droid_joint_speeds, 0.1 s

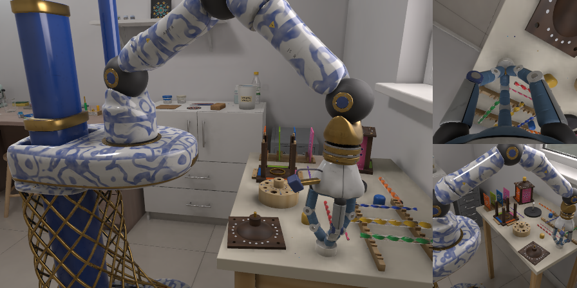R joints 17 54 -10 80 6 49 -120, 558 -224 33, -5 -4 -100, -6 100 -4, 2, tips 0 -9 146, 9 6 147, -6 4 146. Torso joints 527. Base. Camera 463 -757 363, -20 94 -28, 98 21 -2

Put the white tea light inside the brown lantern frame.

[0.00, 0.00, 0.00, 0.00, 0.00, 0.00, 0.00, 1.00, 0.000, 0.000, 0.000, 0.000, 0.000, 0.000, 0.000, 0.000, 0.000, 0.000, 0.000, 0.000, 0.00]
